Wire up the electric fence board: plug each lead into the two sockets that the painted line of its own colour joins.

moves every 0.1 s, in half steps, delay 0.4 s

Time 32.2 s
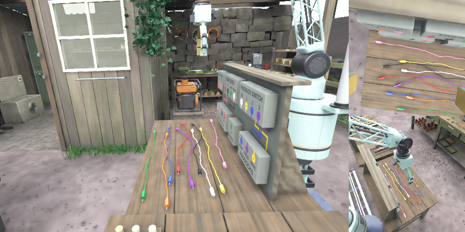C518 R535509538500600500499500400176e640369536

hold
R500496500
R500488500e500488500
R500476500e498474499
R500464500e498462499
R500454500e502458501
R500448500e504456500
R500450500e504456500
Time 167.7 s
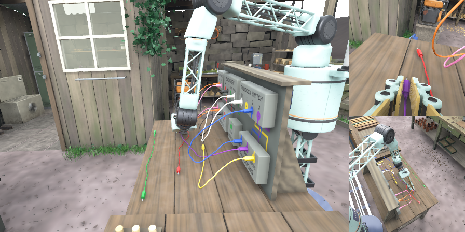C518 R502610526492557582600501509013e539445471

R457478377461532502500
R459482373464534505500
R461484372467536507500
R466482369471538508500
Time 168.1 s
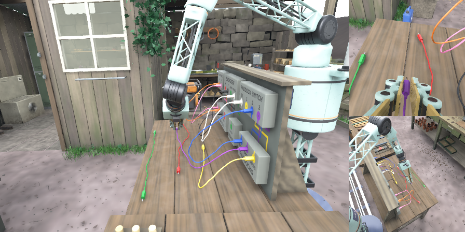C518 R495599504503577564600501494013e543430473

R470480366476540508500
R475474364482542508500
R478472363487544506500
R484468363492544503500
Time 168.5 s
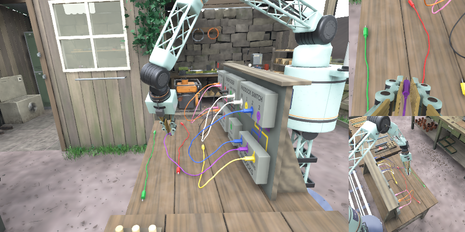C518 R487595478514589544595500469013e544429471

R491464362496544500500
R496458359499544497500
R505454363503544493500
R521448371505544487500
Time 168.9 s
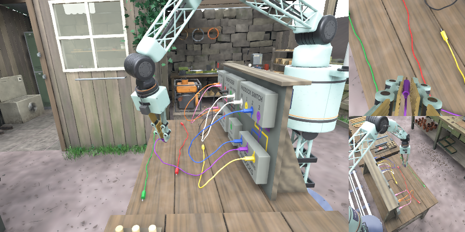C518 R482589450520593530581501442013e545435464

R542440383507544481500
R567432408509542476500
R590428434509542471500
R608428464507540464500
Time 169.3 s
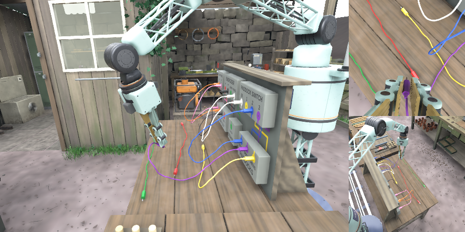C518 R482580421531592524559501419013e547449453

R614430488507538460500
R618438500506536455500
R617444506505532453500
R617454508503528452500
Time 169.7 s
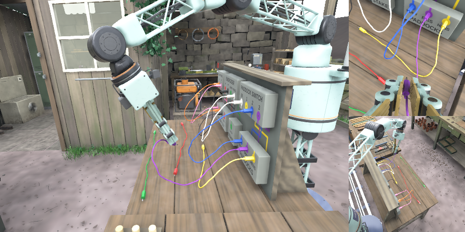C518 R497565403549585519533502406013e549452448

R610464508502524456500
R599476504500516466500
R585484502500508477500
R570492501501504485500
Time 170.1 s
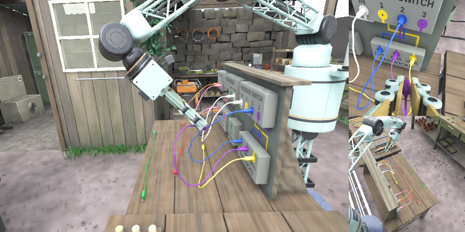C518 R522553404574567507510500400013e549441453

R558498501
R532500500
hold
R500500500
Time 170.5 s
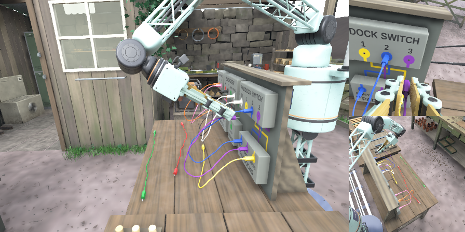C518 R542549405586551499499500400013e551434454

hold
hold
hold
hold
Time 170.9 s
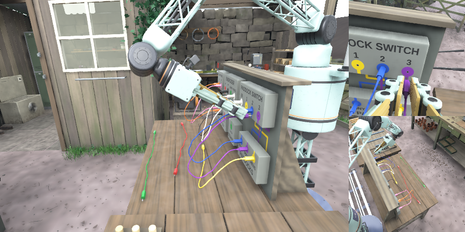C518 R548548405587550499499500400013e552432453

hold
hold
hold
R511500498
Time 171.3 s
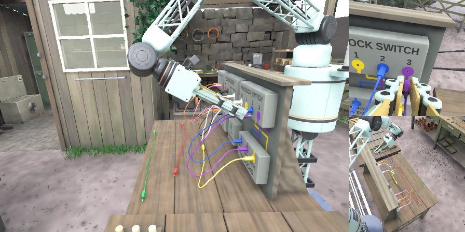C518 R548548405587549499499500400013e552432453

R522500498
R524500499
R518500498
R513498499
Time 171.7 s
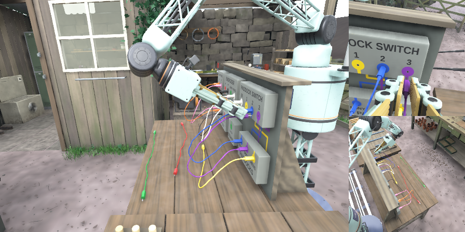C518 R548548405587549499499500400013e552431453

R515498499
R517500500
R522500500
R526500499
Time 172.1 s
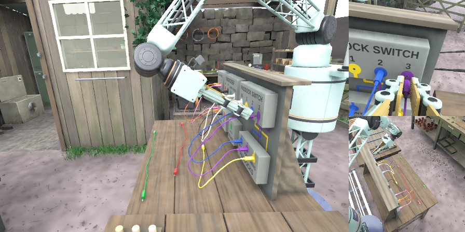C518 R553549404587549499499500400013e554429452

R528500500
R524500499
R517500500
R507500498
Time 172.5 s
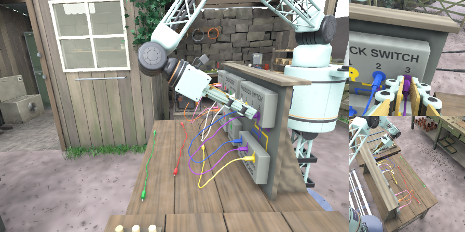C518 R556548404587550499499500400013e556425452

R498500499
R496500499
hold
hold
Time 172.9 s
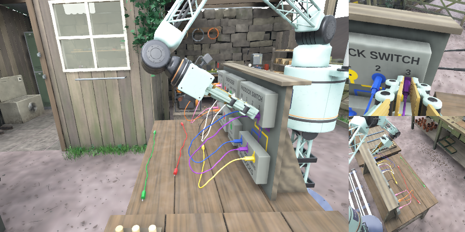C518 R557548404586551499499500400013e556425452

R500500500500500500500
hold
hold
hold
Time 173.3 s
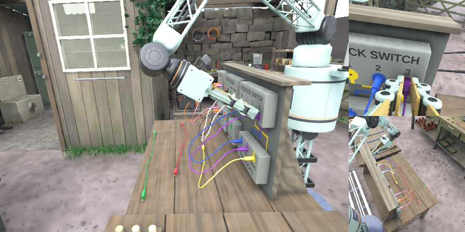C518 R556549404587549500500500400013e556426452

R500500500500500500510
hold
hold
hold
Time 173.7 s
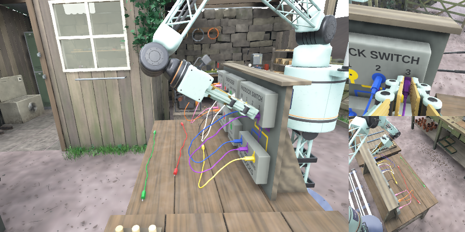C518 R556549404587549500500500400013e555426452

R491494501499500502520
R468480500499500508500
R441466503498500516500
R415460508500496523500
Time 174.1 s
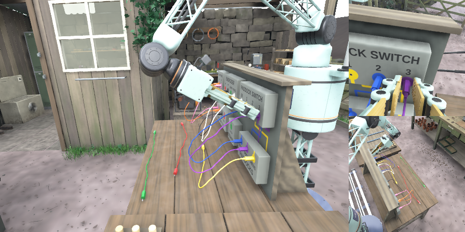C518 R556549404587549500500501400024e555426452

R397462516499488525500
R383474521499480525500
R377490530499474525500
R379508542498468523500
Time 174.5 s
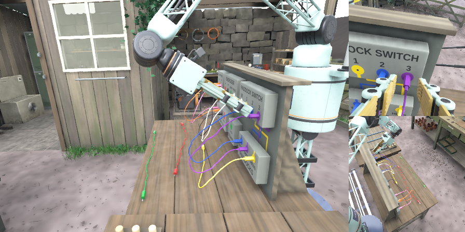C518 R545542405582558500501500400043e556422455

R389530554497464518500
R403556568499460515500
R421578577498458510500
R440590584500456506500
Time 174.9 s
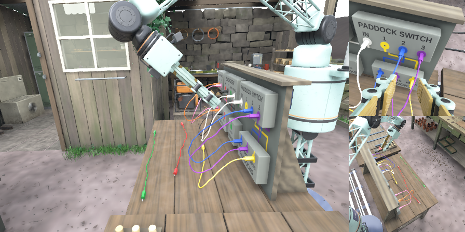C518 R520539411569571512518499402043e552428456

R454598587504456501500
R467604586507456498500
R474608584508454495500
R480608585512456492500
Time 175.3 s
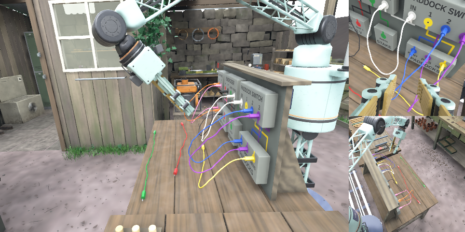C518 R502553427559576528545498411043e546442457

R486610582517458489500
R498614578522460487500
R515610572524464488500
R540602563524468488500
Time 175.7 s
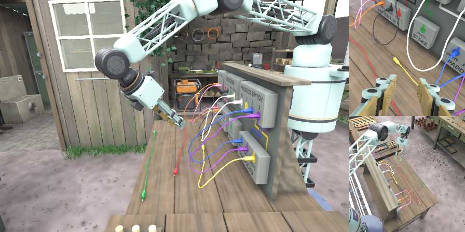C518 R496575445552571548569498428043e543460456

R565584555523474490500
R587562553515484493500
R595538549507492498500
R591518543
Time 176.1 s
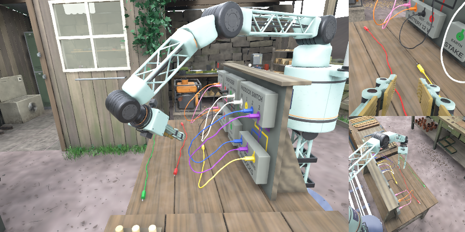C518 R498597461545557569584499446043e543481452

R578508532
R563504526
R546500520
R524500509
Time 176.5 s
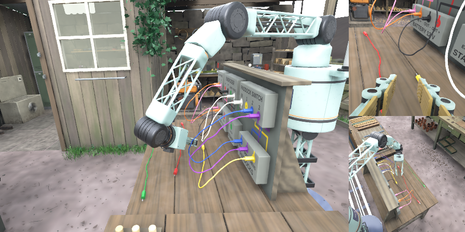C518 R516607471541549577588501453043e546475447

hold
hold
hold
hold
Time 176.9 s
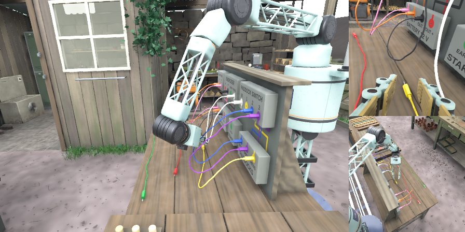C518 R526607475540550576588501453043e547466447

hold
R502502501
hold
hold
hold
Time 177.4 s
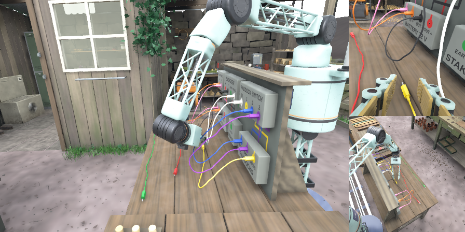C518 R526607475541550576588500452044e547467447

R507516509500500500489
R514530518
R516536521
R513532516
R508528512500500500500
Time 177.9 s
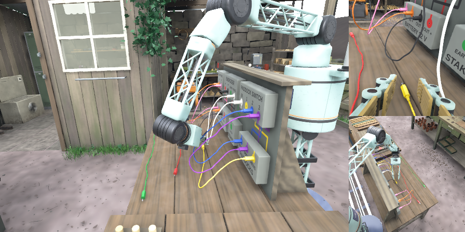C518 R526607475541550576588500452044e547467447

R505522508
R501512503
hold
hold
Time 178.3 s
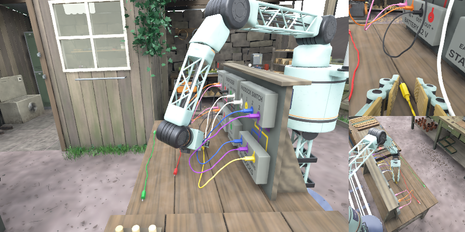C518 R529615479542550576588500452032e546472448

R500500500500500500467
hold
hold
hold
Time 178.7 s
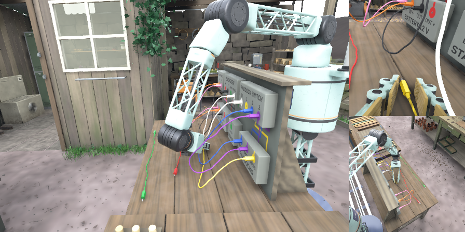C518 R530617480542550576588500452032e546473448

hold
hold
hold
hold
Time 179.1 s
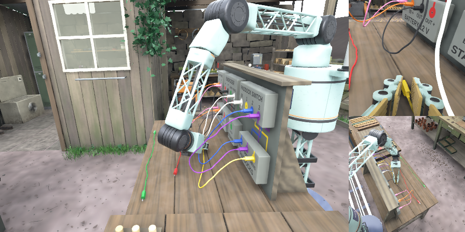C518 R530617480542550576588500452014e546474448

R491476501495500502500
R474454501492500505500
R441448503486500508500
R411460504485500507500
R390472503485502507500
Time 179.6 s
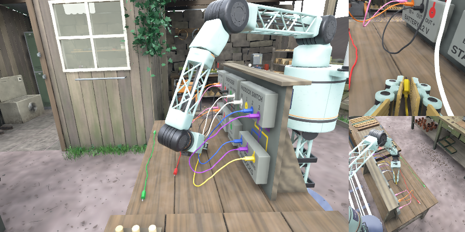C518 R530617480542550576588500452013e546472448

R388480496486502508500
R405482479490504509500
R431478461493508508500
R464464443495514509500
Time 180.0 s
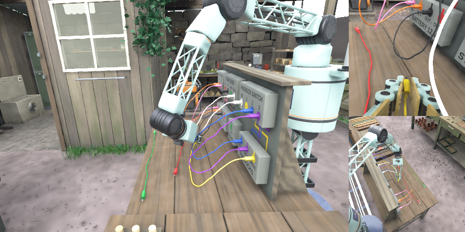C518 R515607481539559570588499452013e542462457

R488446431495522507500
R497420428494532504500
R500398434495542502500
R501386441496550499500
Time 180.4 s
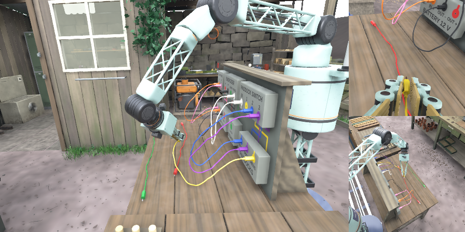C518 R498602475541566563584499446013e540464460

R506382445500552496500
R521388444502554490500
R541394443503556486500
R565412443504556484500
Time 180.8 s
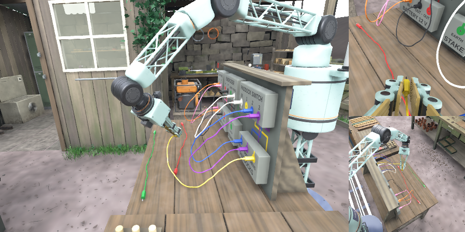C518 R497584460550570550570502428013e540455463

R583428444503554480500
R601448449502550477500
R608462453500546477500
R608472464499540476500
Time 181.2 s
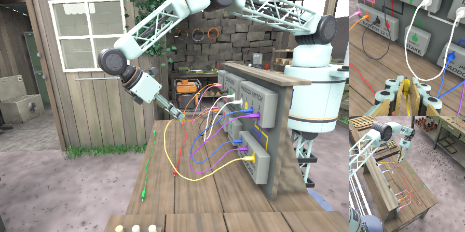C518 R502561448567568529539501408013e540445468

R602480473498532478500
R592490484499522485500
R581496490499512491500
R566498495500504496500
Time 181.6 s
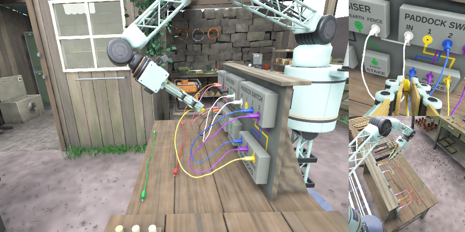C518 R524551438581558506507501400013e543430473

R551500496
R530502499
hold
hold
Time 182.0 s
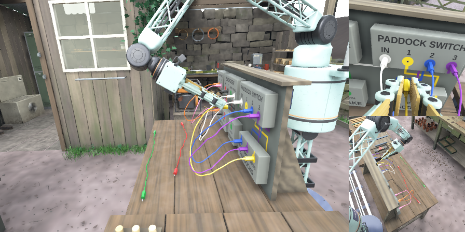C518 R543549435586550494493500400013e546421474

hold
hold
hold
hold
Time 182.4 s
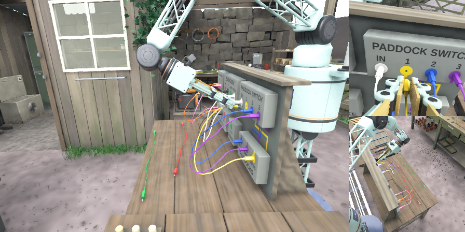C518 R548549435586550494493500400013e547419473

hold
hold
hold
R511498500
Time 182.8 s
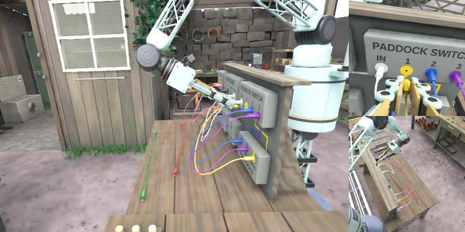C518 R548549435587550494493500400013e547419473

R522498500
R523498500
R517500500
R513500499
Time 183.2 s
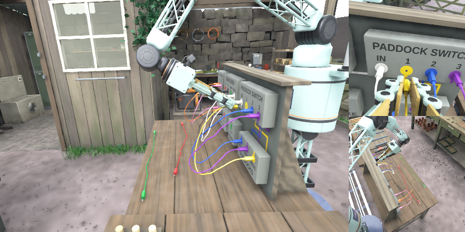C518 R548549435587550494493500400013e547419473

R515500499
R519500501
R522498500
R526500499
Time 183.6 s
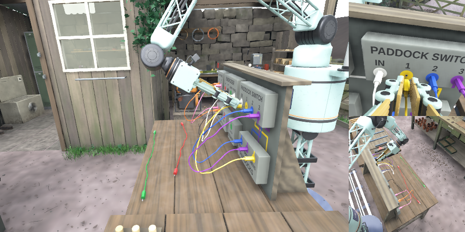C518 R552548435586550494493500400013e549416472

R528500500
R526500499
R517500500
R506500500
